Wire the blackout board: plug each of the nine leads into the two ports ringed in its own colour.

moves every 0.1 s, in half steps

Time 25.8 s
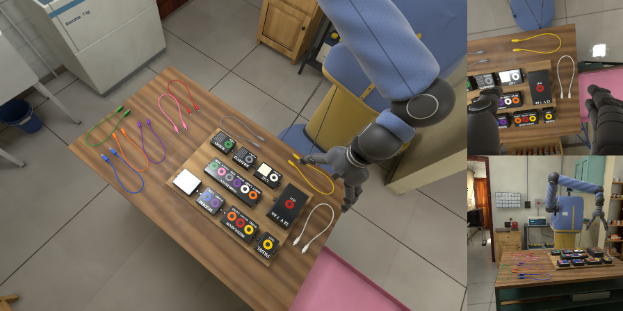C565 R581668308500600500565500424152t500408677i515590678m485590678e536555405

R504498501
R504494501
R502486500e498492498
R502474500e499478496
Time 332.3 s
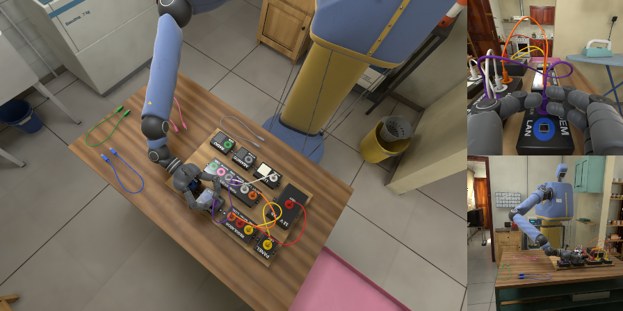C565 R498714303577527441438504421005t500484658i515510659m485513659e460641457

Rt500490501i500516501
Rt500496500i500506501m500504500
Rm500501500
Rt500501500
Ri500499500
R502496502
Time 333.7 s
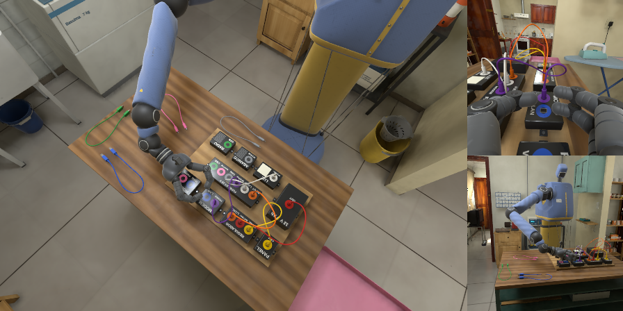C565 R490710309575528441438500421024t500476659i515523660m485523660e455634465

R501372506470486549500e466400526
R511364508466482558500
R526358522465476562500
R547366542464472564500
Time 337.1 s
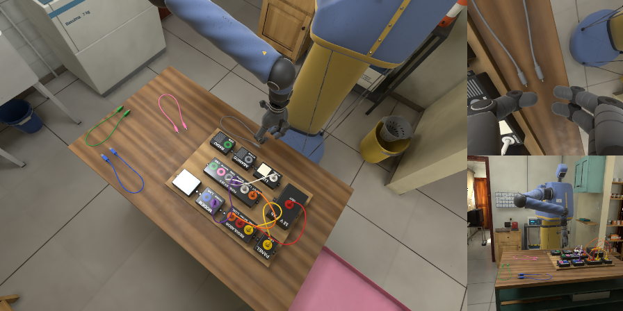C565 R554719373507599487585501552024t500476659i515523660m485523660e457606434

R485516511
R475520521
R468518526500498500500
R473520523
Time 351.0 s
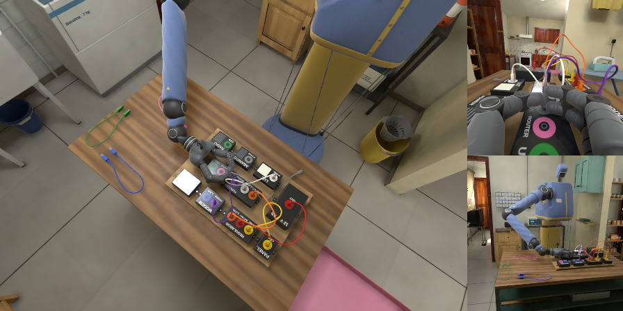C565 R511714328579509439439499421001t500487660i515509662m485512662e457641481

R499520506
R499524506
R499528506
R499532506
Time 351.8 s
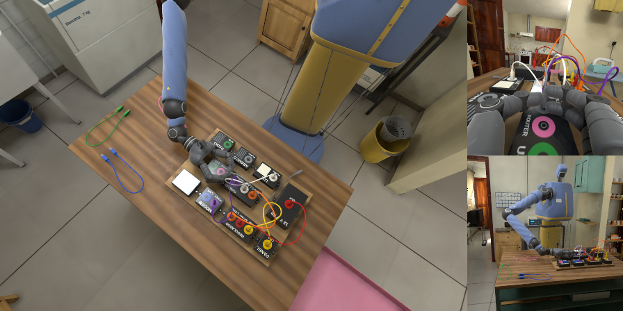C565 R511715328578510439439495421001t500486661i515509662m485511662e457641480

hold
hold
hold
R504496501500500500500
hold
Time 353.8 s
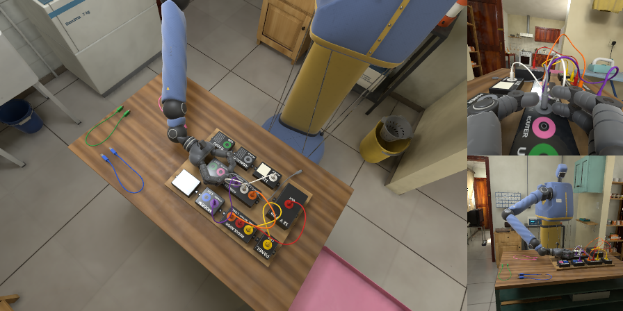C565 R511714328578509439439496421020t500479659i515520660m485522660e457641481

R509498496m500498500
R511494494m500498500
R509492496m500498500
R506490499m500498500
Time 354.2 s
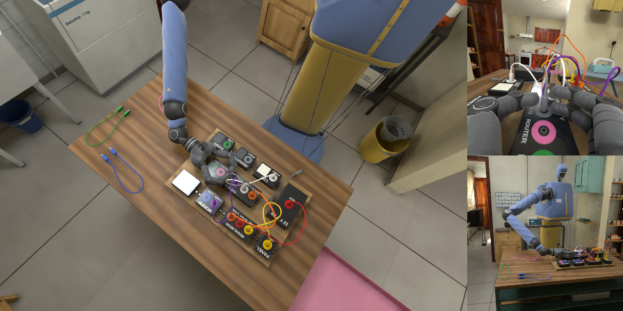C565 R512714327578509439439497421019t500479659i515520660m485521660e457642480

Rm500499500
hold
hold
Rt500505500i500495500m500495500
hold
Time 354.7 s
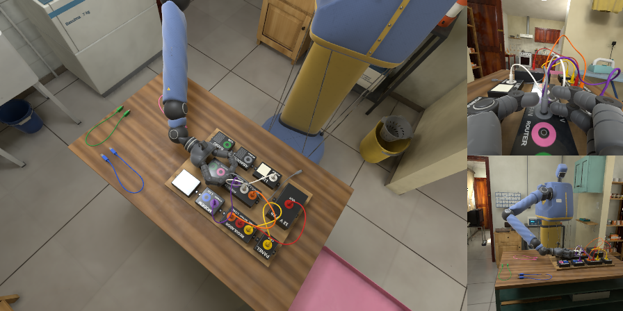C565 R512713327578509439439497421018t500479659i515520660m485519660e457642480

Ri500495500m500495500
Rt500504500i500495500m500495500
Rt500499500i500495500m500495500
Ri500495500m500500499
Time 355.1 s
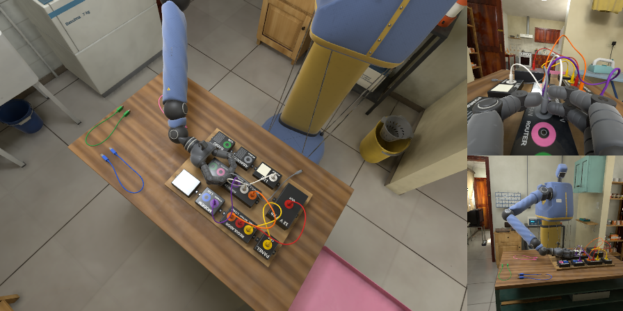C565 R512713327578509439439497421008t500484659i515513660m485514661e457642480

Ri500495500m500501499
Ri500495500
Rt500504498i500498499m500497499
Rt500510495i500494496m500492497
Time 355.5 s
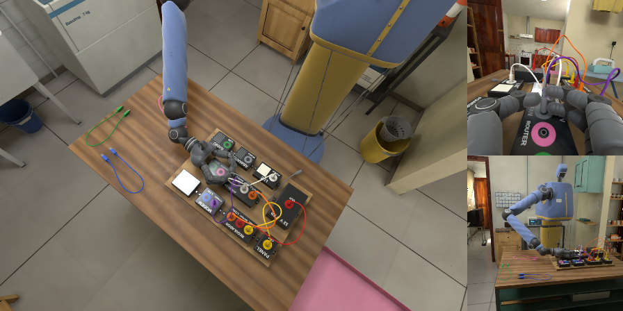C565 R512713327578509439439497421008t500482659i515509661m485515660e457642480

Rt500515492i500490494m500488495
Rt500514492i500490494m500489495
Rm500489495
hold
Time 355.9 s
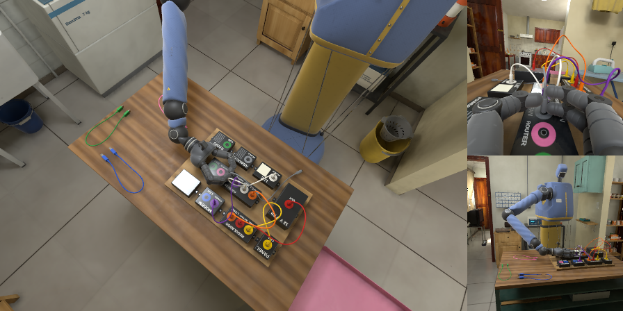C565 R512713327578509439439497421003t500485658i515509660m485512659e457642480

Ri500489494
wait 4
R502496502
R499496504
R499496504
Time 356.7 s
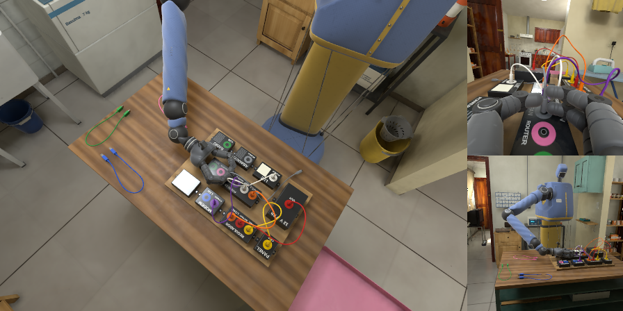C565 R512713327578509439439497421003t500485658i515509660m485512660e457642481

R499496504
hold
Rt500514492i500488494m500488494
Rt500516491i500487493m500486493
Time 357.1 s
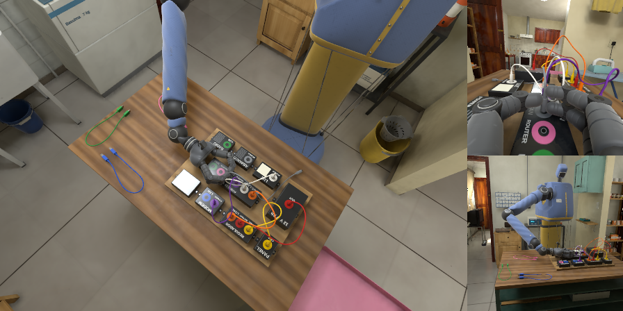C565 R512713327578509439439497421003t500485658i515509660m485512660e457642481

Rt500517489i500485492m500485492
Rt500515491i500487493m500487493
Rt500513492i500488494m500488494
R502498502502500500500t500516490i500486492m500486492
R502500502506500499500t500514492i500488494m500488494
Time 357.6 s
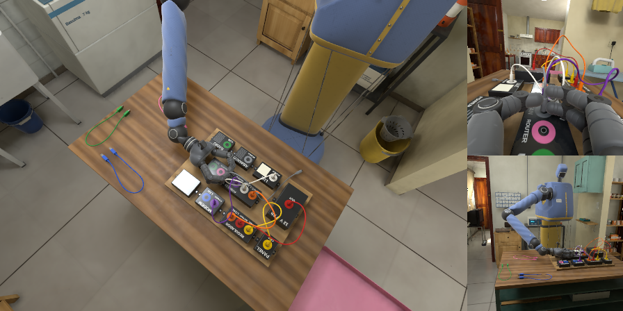C565 R512713328578509439439498421002t500486658i515509660m485512660e457641481

R502502502506500499500
R502506502t500515491i500487493m500486493
R502512502t500517489i500485491m500485491
R502516502t500519487i500484490m500483490
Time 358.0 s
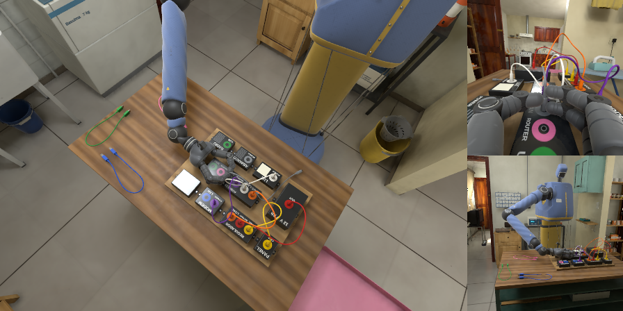C565 R512714327578510439439499421002t500486659i515509660m485512661e457641480

R504516503
R504520503
R504524503
R503530505
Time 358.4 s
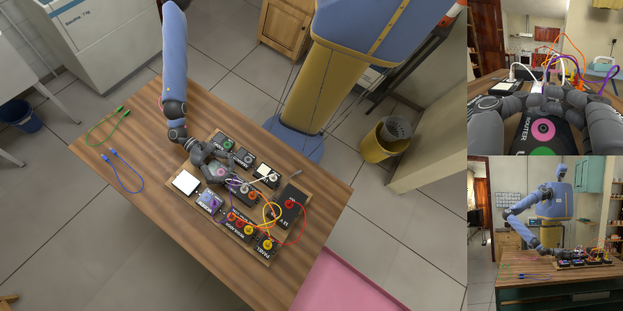C565 R512714327578510439439498421002t500486658i515509660m485511660e457642480

R503534505
R502500500500500500500
R502498502502500498500
hold
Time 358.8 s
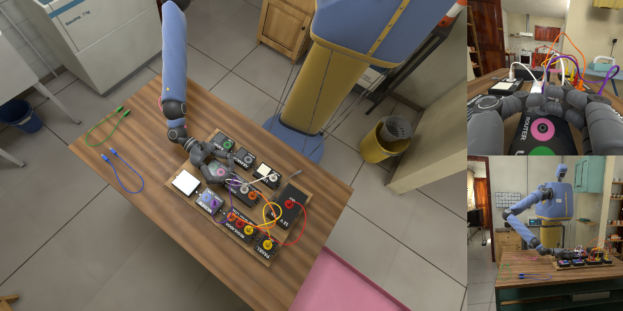C565 R511714327578510439439498421001t500486658i515509660m485511660e457642480

hold
hold
hold
R504496501500500500500
hold
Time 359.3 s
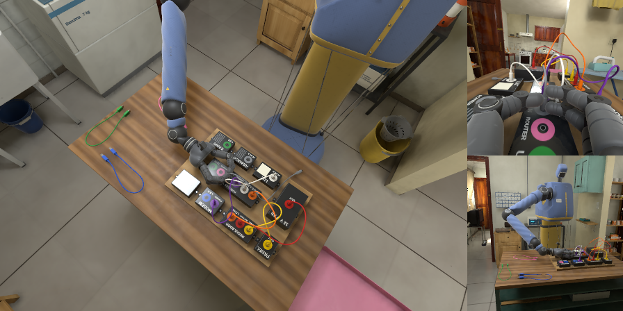C565 R511714327578510439439498421001t500486658i515509660m485511660e457642480

hold
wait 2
R504498503t500516489i500486491m500487491
R503500505503500496500t500506495i500497496m500496496
R503500507t500495499i500509499m500507499
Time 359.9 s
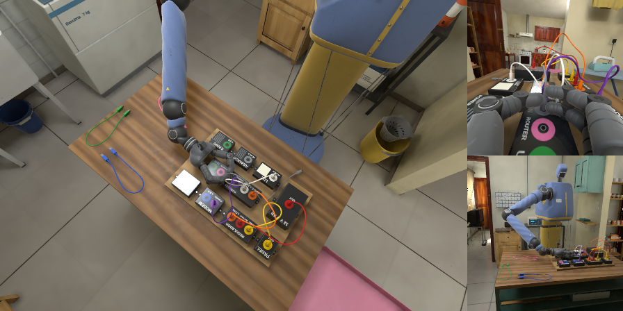C565 R512714327578510439439499421002t500486658i515509661m485512660e457642481

Rt500490501i500513500m500511500
Rt500489501i500514500m500512500
Ri500508501m500510501
R502502500t500498500i500503500m500507500
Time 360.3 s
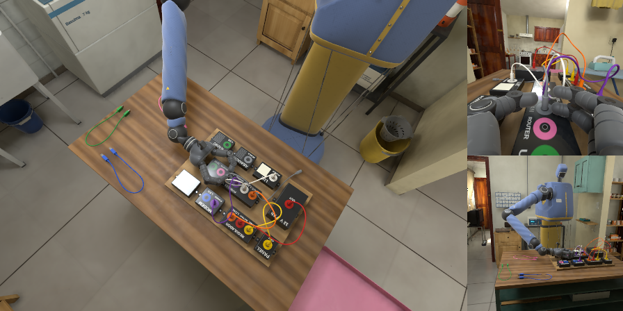C565 R512714328579510439439500421022t500477658i515522660m485521660e457642481

Rm500505501
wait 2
R502500502m500502501
Rm500501501
R494500507
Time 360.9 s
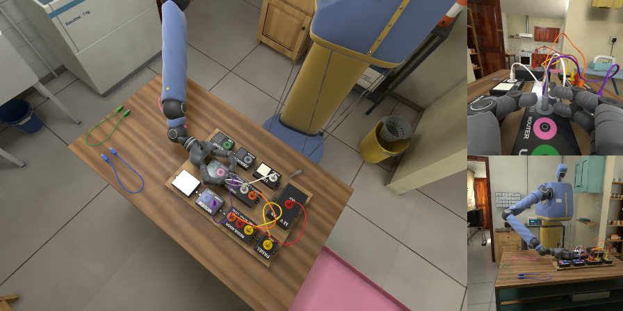C565 R511714328578510439439500421026t500476658i515523660m485525660e457642481

R485500515m500500501
R472496525m500499501
R463488533m500498500
R461466531494498509500m500498500
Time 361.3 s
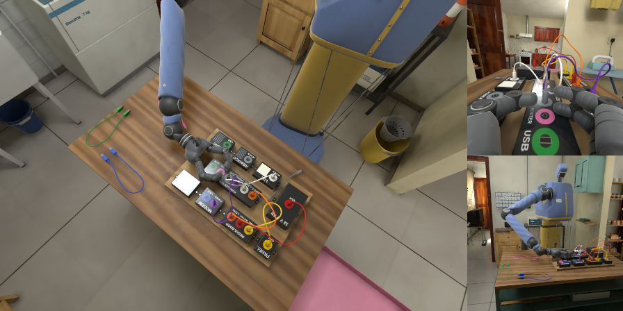C565 R506714332578510439438500421026t500476658i515523660m485525661e456640485

R473434523483496523500m500498499
R485402511467494540500
R495380505453488558500e479430534
R508370500448482567500e482430529
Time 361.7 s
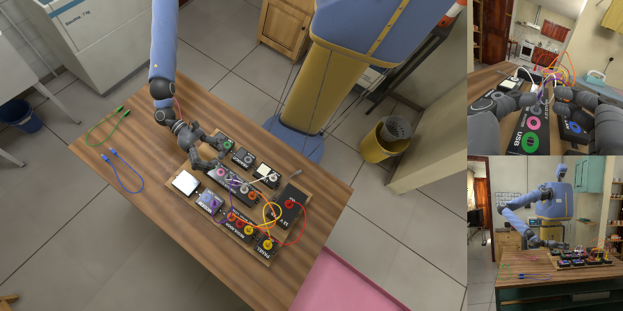C565 R501699335578516439444474422025t500476658i515523660m485523660e452626492

R522368500445478570500
R544376503443472570500
R573382505439464571500
R603400507439456569500
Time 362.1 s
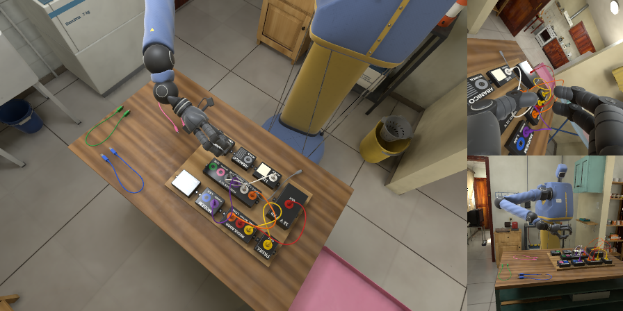C565 R510670336575532443491419442025t500476658i515523660m485523660e448611496

R625428509443450568500
R634456511446446565500e494466442
R636478512446442563500
R633490511449438561500
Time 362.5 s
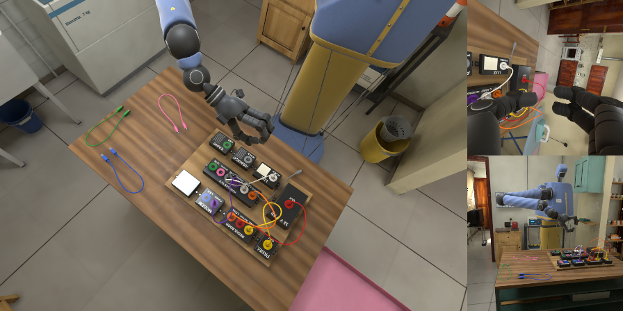C565 R533661338576546454542411480025t500476658i515523660m485523660e447604485

R628494512451434559500
R626498511452430557500
R624506511454426556500e517464369
R618516510457424552500
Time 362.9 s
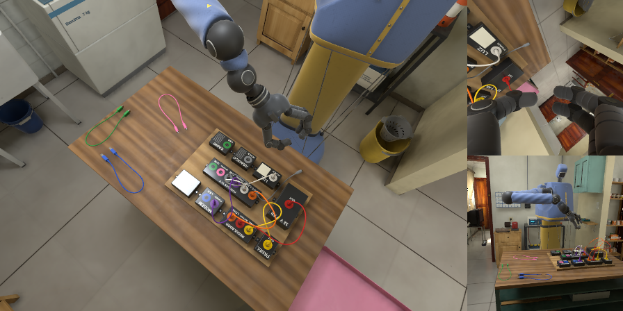C565 R563662341569566472570446546025t500476658i515523660m485523660e449599460

R610532510461424549500
R604550511466424548500
R590566510470424545500e557474350
R576576509475426544500e566472356
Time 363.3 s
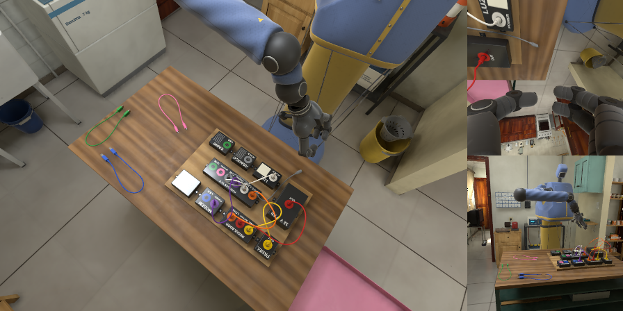C565 R584673343555583487543485589025t500476658i515523660m485523660e459593428

R560588508477422544500e576476358
R544596507479422545500
R528604504483418545500
R514608503484414548500e601488374
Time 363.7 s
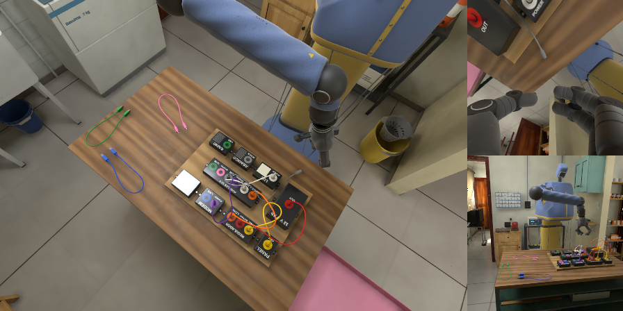C565 R592691344534594497495504600025t500476658i515523660m485523660e476590399

R507600504489420543500
R504588503495432536500e595480405
R502564502497454524500
R504540503500480512500
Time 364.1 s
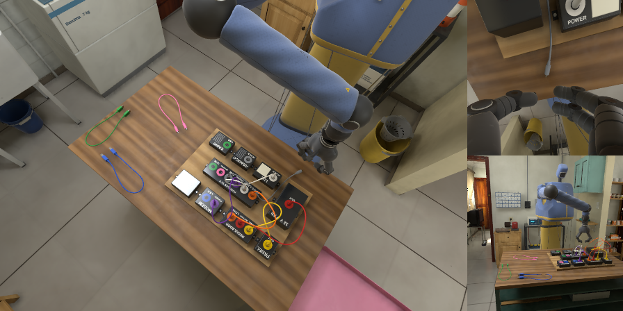C565 R592713344506600503440501580025t500476658i515523660m485523660e495586379

R501522504501494506500
hold
hold
R504498501
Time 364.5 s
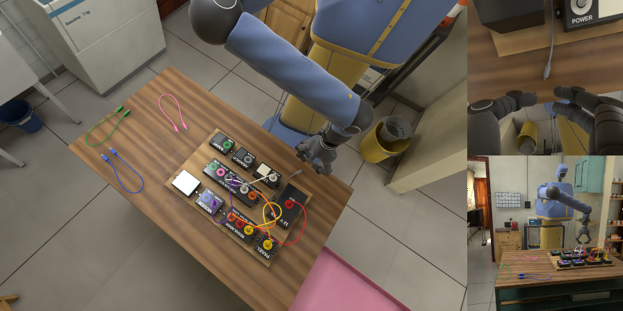C565 R592716345503600503438499578025t500476658i515523660m485523660e498588377

hold
hold
R493510494500506498500
R482522488501512496500
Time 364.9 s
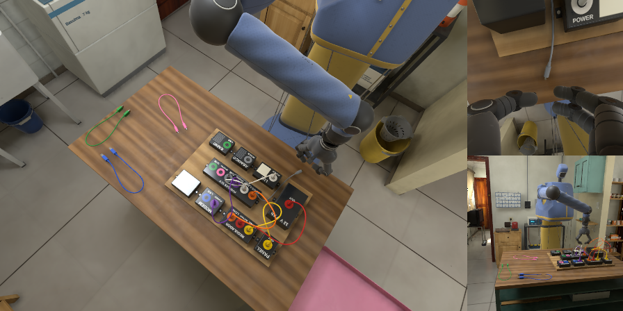C565 R592717344503600503439499579025t500476658i515523660m485523660e497589378

R468530479504518493500
R460528474504520493500
R464530476504518493500
R477528483501514494500
